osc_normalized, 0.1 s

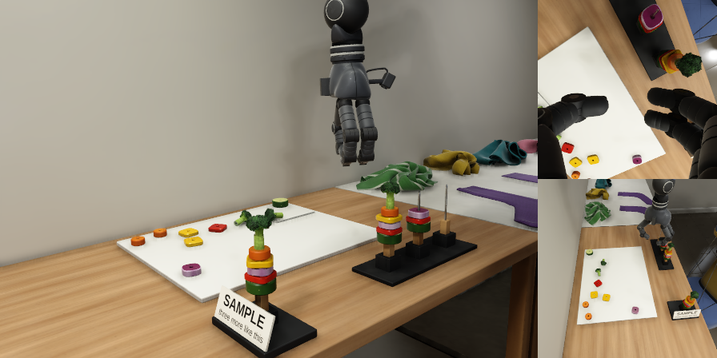R 633 -175 185, -3 0 -100, -60 80 2, 43, tips 0 -33 159, 15 32 160, -15 32 160. Camera 291 642 349, 52 -82 -21, -85 -53 -4

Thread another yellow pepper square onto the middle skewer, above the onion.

[0.132, 0.047, -0.038, -0.011, -0.005, -0.135, 0.44, 0.000, 0.000, 0.000, 0.000, 0.000, 0.000, 0.000, 0.000, 0.000]
